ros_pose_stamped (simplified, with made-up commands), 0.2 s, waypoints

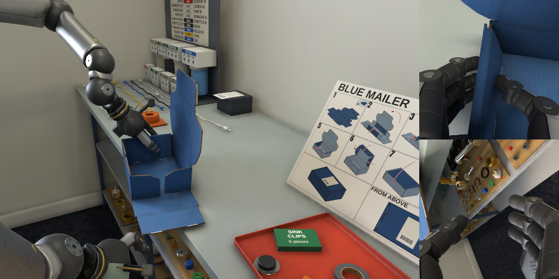R 380 -242 755, 62 40 -67, -36 -62 -70, 51, tips 0 -37 145, 23 32 146, 0 32 146, -23 32 146. L 547 139 841, 59 -5 -81, -10 -99 -1, 16, tips 0 15 143, 23 -17 146, 0 -18 146, -23 -19 146. Base. Camera 254 -783 1265, 43 82 -39, 89 -46 0
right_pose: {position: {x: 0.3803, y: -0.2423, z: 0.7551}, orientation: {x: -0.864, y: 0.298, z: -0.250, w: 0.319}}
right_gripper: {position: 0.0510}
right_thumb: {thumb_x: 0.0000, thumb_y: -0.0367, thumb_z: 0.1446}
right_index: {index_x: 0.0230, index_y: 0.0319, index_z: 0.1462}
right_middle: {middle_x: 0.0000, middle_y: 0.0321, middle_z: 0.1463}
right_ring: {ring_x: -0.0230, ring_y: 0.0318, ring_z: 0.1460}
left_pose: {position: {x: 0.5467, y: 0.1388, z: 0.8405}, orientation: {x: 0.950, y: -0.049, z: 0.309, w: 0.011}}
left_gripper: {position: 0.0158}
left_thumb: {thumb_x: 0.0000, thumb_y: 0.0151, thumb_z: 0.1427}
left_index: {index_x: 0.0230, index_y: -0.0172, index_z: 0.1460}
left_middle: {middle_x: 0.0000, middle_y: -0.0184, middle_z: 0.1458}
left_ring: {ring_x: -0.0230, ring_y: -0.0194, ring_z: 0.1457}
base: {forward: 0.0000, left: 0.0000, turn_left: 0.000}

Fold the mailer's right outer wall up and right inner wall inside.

right_pose: {position: {x: 0.3929, y: -0.2262, z: 0.7554}, orientation: {x: -0.864, y: 0.300, z: -0.250, w: 0.317}}
right_gripper: {position: 0.0500}
right_thumb: {thumb_x: 0.0000, thumb_y: -0.0356, thumb_z: 0.1446}
right_index: {index_x: 0.0230, index_y: 0.0338, index_z: 0.1460}
right_middle: {middle_x: 0.0000, middle_y: 0.0334, middle_z: 0.1466}
right_ring: {ring_x: -0.0230, ring_y: 0.0333, ring_z: 0.1463}
left_pose: {position: {x: 0.5465, y: 0.1392, z: 0.8408}, orientation: {x: 0.950, y: -0.049, z: 0.309, w: 0.011}}
left_gripper: {position: 0.0008}
left_thumb: {thumb_x: 0.0000, thumb_y: -0.0077, thumb_z: 0.1308}
left_index: {index_x: 0.0230, index_y: -0.0033, index_z: 0.1411}
left_middle: {middle_x: 0.0000, middle_y: -0.0053, middle_z: 0.1415}
left_ring: {ring_x: -0.0230, ring_y: -0.0050, ring_z: 0.1408}
base: {forward: 0.0000, left: 0.0001, turn_left: 0.001}
